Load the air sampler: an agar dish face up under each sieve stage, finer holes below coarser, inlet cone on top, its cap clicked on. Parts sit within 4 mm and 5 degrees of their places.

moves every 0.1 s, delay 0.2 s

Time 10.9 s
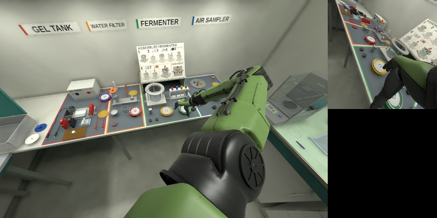C549 R534664387500600500423500564096t515488623i521606624m504606625r487607622e577560334

hold
Rm500498500
Ri498500500m500481499r500489501
Ri496500500m500456485r500458494
Ri495500500m502445462r502437467
Rm502459456r503449447
Ri498500500m502482469r502478457
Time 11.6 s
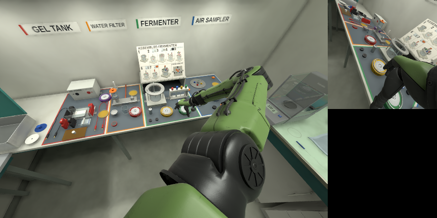C549 R534664387500600500423500564086t515488623i518605624m504572617r487577620e577560334

Rr501496479
Rm500499494r500499493
Rm500500495r500500495
B500500503
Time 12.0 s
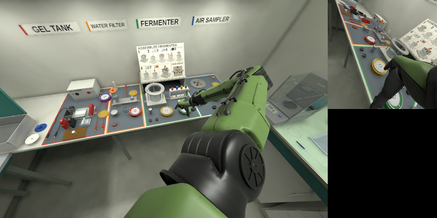C549 R534664387500600500423500564072t515488623i516605624m506543579r490540570e577560334

B500500509
B500500519
B500500529
R498499500 B501500539
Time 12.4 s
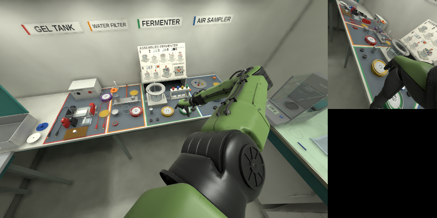C549 R534664387500600500423500564072t515488623i515605624m506544574r490540566e578560333

B501500547
B501500555
B501500562
R499499499 B501500568
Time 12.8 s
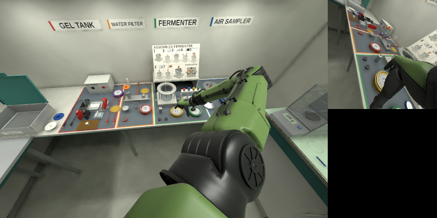C549 R534664387500600500423500564072t515488623i515605624m506544574r490540566e579559332

B501500573
B501500577
B501500580
B501500583
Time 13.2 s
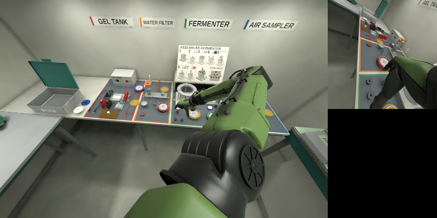C549 R533664387500600500423500564072t515488623i515605624m506544574r490540566e580559332

R499499499 B501500584
B501500584
B501500582
B501500580
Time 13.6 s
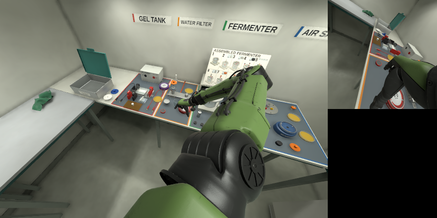C549 R533663387500600500423500564072t515488623i515605624m506544574r490540566e580559332

B501500576
B501500572
B501500566
R501500500 B501500559
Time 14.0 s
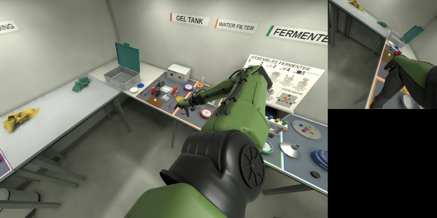C549 R533663387500600500423500564072t515488623i515605624m506544574r490540566e580559332

B501500551
B501500543
B500500535
R501500499 B500500526
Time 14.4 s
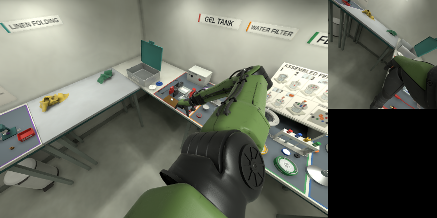C549 R534664387500600500423500564072t515488623i515605624m506544574r490540566e579559333

B500500516
R502500500
hold
hold
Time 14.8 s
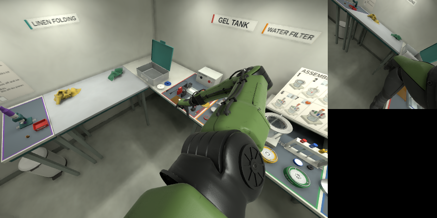C549 R534664387500600500423500564072t515488623i515605624m506544574r490540566e577559333

hold
hold
hold
R504500504500506501500
R509501510501513502500
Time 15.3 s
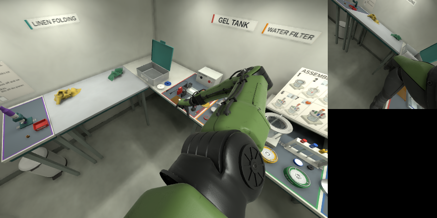C549 R534664387500600500423500564072t515488623i515605624m506544574r490540566e577559334

R512500514502517503500
R512499516503517503500
R512497519503518503500
R512495521504518504500
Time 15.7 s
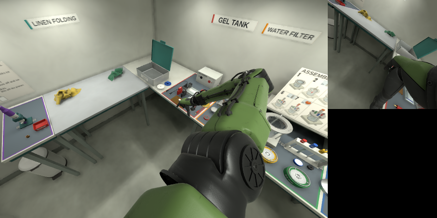C549 R537664391498600502434497575072t515488623i515605624m506544574r490540566e579561332

R512494523505518504500
R512492523506518504500
R513490524507518504500
R513489524507517504500
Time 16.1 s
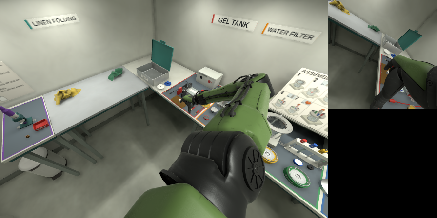C549 R542662400493599508456490589072t515488623i515605624m506544574r490540566e581565330

R512488524507517504500
R512487524507517505500
R513486524507517505500
R513486523507517505500
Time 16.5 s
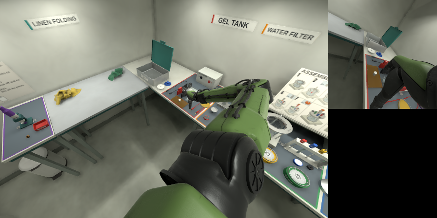C549 R547658411490598520481479596072t515488623i515605624m506544574r490540566e582568328

R514485522507517505500
R514484521508517505500
R514483520508517505500
R515483519508516506500
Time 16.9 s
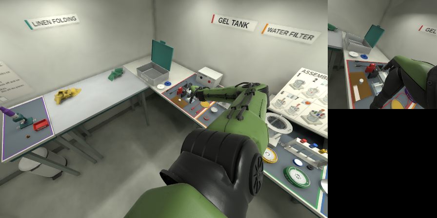C549 R553651421489594532507469595072t515488623i515605624m506544574r490540566e581572327

R515483518507516506500
R515483517508517506500
R515483515508517506500
R516483514507516506500
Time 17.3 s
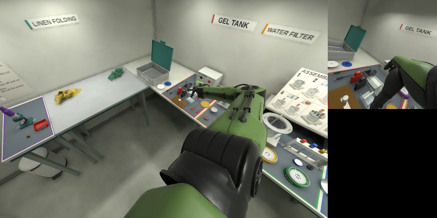C549 R560644429491589544532461586072t515488623i515606624m506544574r490540566e580575327

R516483512507516506500
R516482511507517506500
R515482509507517507500
R515484507507516507500
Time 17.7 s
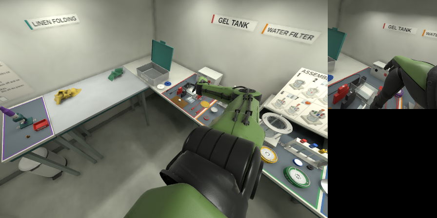C549 R566638436495583555555457571072t515488623i515606624m506544574r490540566e578578328

R516485506507516507500
R516485504506517507500
R515485503506517507500
R514487501506517507500
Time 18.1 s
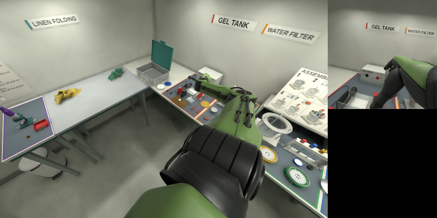C549 R573631439501577563575458551072t515488623i515606624m506544574r490540566e575581329

R513488499506517507500
R513489498505517507500
R512489497505517507500
R511491496505517507500
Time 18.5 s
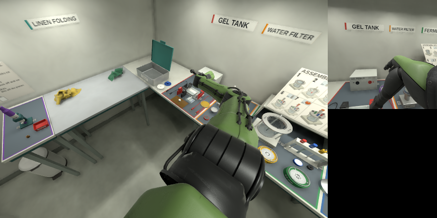C549 R580625440509572568589463527072t515488623i515606624m506544574r490540566e571583331

R509492494504517508500
R508493493504517508500
R507492492504516508500
R506495490503517508500
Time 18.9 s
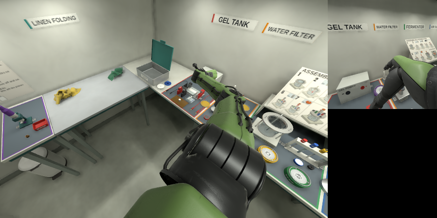C549 R585621439518570570596473502072t515488623i515606624m506544574r490540566e567584334

R504494490502517509500
R502495490502517509500
R500496489501516508500
R499497488501515508500
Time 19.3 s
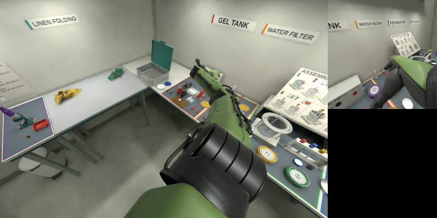C549 R588619435526569567596486477072t515488623i515606624m506544574r490540566e562584336

R498497489500513507500
R497498491500510506500
R498499495500506503500
hold
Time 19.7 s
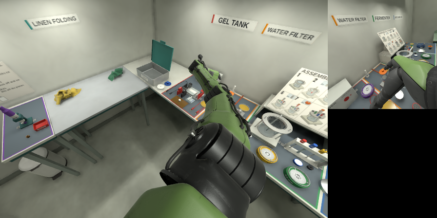C549 R588618431532572562590498457072t515488623i515606624m506544574r490540566e558583339

hold
R500499500
hold
hold
hold
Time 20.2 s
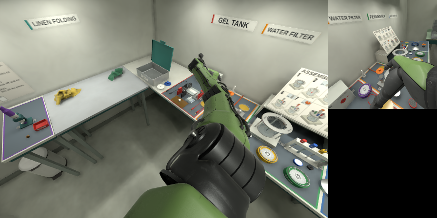C549 R587617429533573560588500452072t515488623i515606624m506544574r490540566e556583340

R500499500
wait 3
R499500500
R499504500e500505500
R499509500e500510500
R500513500e500514500
R500517500e500517500
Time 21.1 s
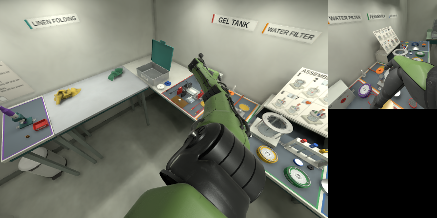C549 R587617430533573560588500452072t515488623i515606624m506544574r490540566e556582340

R500522500e500521500
R500526500e500524500
R500527500e499525500
R500525500e500524500
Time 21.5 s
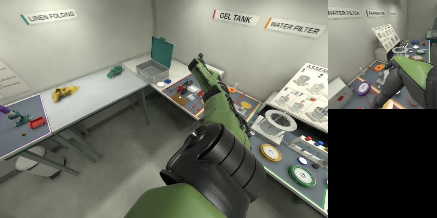C549 R587617430533573560588500452072t515488623i515606624m506544574r490540566e556582340

R499524500e500523500
R499522500e500523500
R499522500e500523500
R500524500e500523500
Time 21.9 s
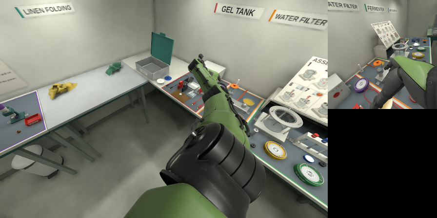C549 R587618429533573560588500452072t515488623i515606624m506544574r490540566e556582339

R500524500e500523500
R500524500e500523500
R500522500e500523500
R500522500e500523500
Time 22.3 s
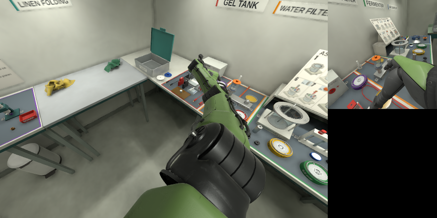C549 R587619429533573560588500452072t515488623i515606624m506544574r490540566e556582339

R500522500e500523500
R499523500e500523500
R499522500e500523500
R500523500e500523500
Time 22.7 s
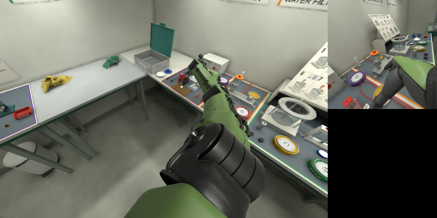C549 R587618429533573560588500452072t515488623i515606624m506544574r490540566e556582339

R500523500e500523500
R500523500e500523500
R500523500e500523500
R500524500e500523500
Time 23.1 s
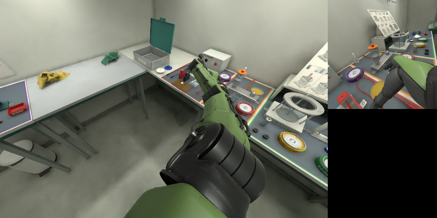C549 R587618429533573560588500452072t515488623i515606624m506544574r490540566e556582339

R500523500e500523500
R499521500e500522500
R499517500e500520501
R500513500e500517501
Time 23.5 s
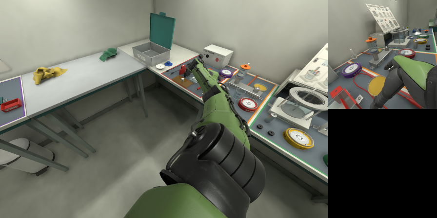C549 R587618429533573560588500452072t515488623i515606624m506544574r490540566e556582339

R500509500e500511500
R500504500
hold
hold
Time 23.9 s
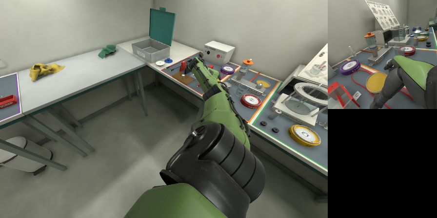C549 R587616430533573560588500452072t515488623i515606624m506544574r490540566e556583340

hold
R509504502500499500500
R518507505500498500500
R521509506500497500500
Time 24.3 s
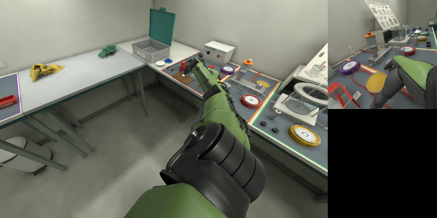C549 R587617430533573560588500452072t515488623i515605624m506544574r490540566e557583340

R517511506500496500500
R512512506500495500500
R507512505500495500500
R504509504500496500500
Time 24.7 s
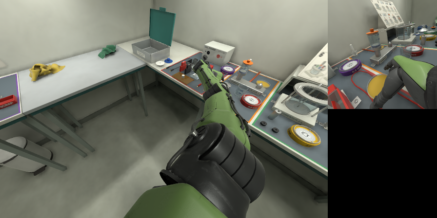C549 R595621432530573562590500456072t515488623i515606624m506544574r490540566e556582340

R502507502500497500500
R501503501
hold
hold
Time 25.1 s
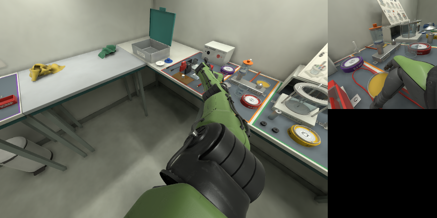C549 R597625434526573563592500461072t515488623i515606624m506544574r490540566e556582340

hold
Rt500508501i500492501
Rt500512501i500489501
Rt500513501i500487501
Rt500506500i500494500
Rt500503501i500495501
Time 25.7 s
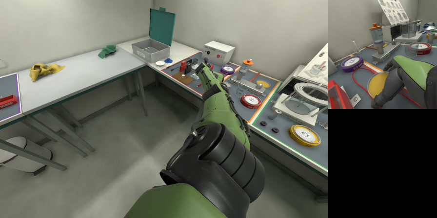C549 R597625434526573563592500461058t515497624i516596625m506544574r490540566e556583340

Rt500508501i500491501m500500498r500500498
Rt500513502i500487502m500500497r500500497
Rt500514501m500500497r500500497
Rt500515501i500487501m500500497r500500497
Rt501514501m500500497r500500497
Ri501486501m500500497r500500497
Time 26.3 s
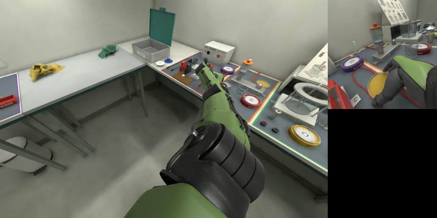C549 R597625434526573563592500461056t515498624i515594626m506544571r490540563e556583340

Rm500500497r500501497
hold
R499493500500501500500i500486501m500500497r500501497
R498481501500502500500
R497467503m501500497r500501498
R494457504
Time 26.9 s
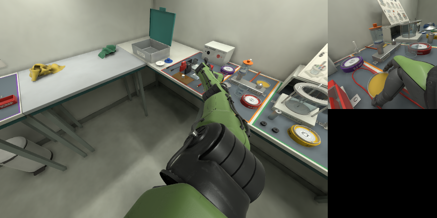C549 R597624434527573563592500461056t515498624i515594625m506544566r490541558e556582340

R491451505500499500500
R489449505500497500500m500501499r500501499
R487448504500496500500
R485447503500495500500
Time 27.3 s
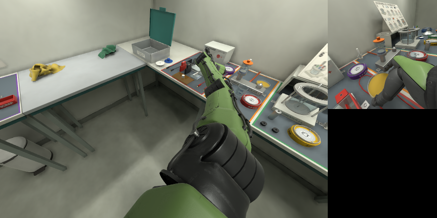C549 R594607436527573563592500460056t515498624i515594625m507544563r490542556e558576342

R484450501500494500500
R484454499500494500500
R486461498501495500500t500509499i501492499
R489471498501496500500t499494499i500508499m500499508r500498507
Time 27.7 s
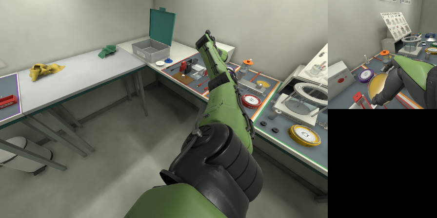C549 R588586437523573564594500467044t516506625i515585626m507545563r490543556e559570343

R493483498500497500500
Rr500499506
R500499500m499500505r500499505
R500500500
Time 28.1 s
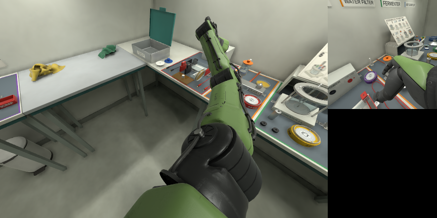C549 R583573436519573566596500473043t515507625i516586626m507543569r490541561e560566343

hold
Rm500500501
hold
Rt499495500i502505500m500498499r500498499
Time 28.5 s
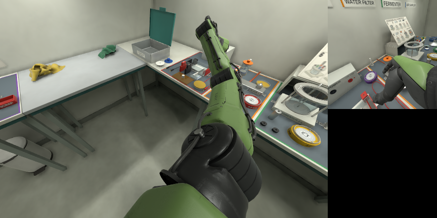C549 R583573436518573566596500473047t515504624i515589625m506543574r490540566e560566343

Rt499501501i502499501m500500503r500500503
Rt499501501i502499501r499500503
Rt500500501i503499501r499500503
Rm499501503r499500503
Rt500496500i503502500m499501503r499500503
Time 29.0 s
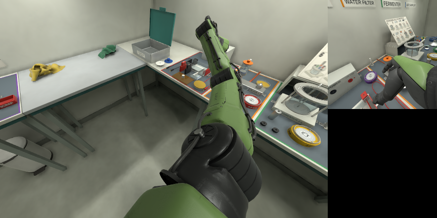C549 R583573436518573566596500473048t514503625i517590626m506543576r490540568e560566343

Rt499495500i501502500m499501503r499501503
Rt499495499m500501503r500501503
Rt499493499m500501503r500501503
Rt499492498i500501500m500501503r500501503
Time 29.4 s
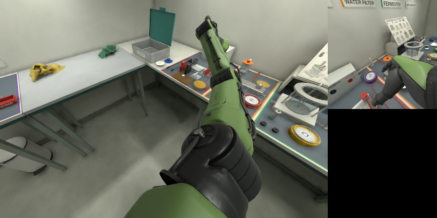C549 R583573436518573566596500473055t513498625i521592627m505544580r488540572e560566343

Rt499495499i500501500m500501503r500501503
Rt499497499i500501500m500501503r500501503
Rt500499500i500501500m500502503r500501503
Ri500501500m500502503r500501503
Ri500501500m500502503r500501503
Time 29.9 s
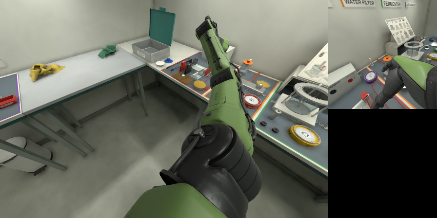C549 R583573436518573566596500473064t512490624i520594627m505546584r488541576e560566343

Ri500501500m500502503r500501503
Ri500501500m500502503r500501503
Ri500501500m500502503r500502503
Ri500502500m500502503r500502503
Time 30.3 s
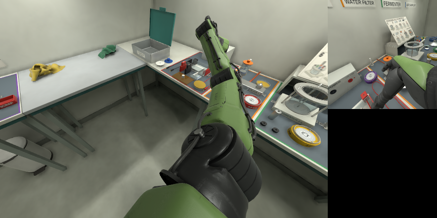C549 R583573436518573566596500473067t512490623i520595626m505548588r488542580e560566343

Rm500502503r500502503
Ri500502500m500502503r500502503
R495500502500498500500i500506499m500506507r500505507
R485499506499493500500i500507498m500507507r500505507
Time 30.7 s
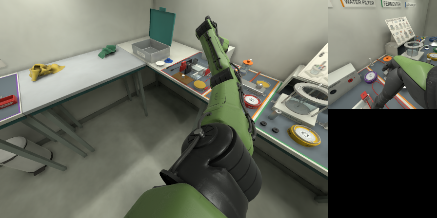C549 R583573436518573566596500473070t512490623i521597626m505550592r488545584e560566343

R472501511499489500500m500507507r500506507
R462506515499485500500m500508506r500506507
R456511516499484500500m500508506r500507506
R452513516499483500500m500509506r500507506
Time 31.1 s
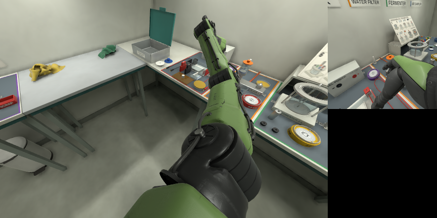C549 R577573438513573567598500482076t512490623i521604625m505558600r488550592e558568344

R450515514499483500500m500509505r500508506
R449516511499484500500m500510505r499508505
R448515509499484500500m500510504r499509505
R448515508499485500500m500510504r499509504
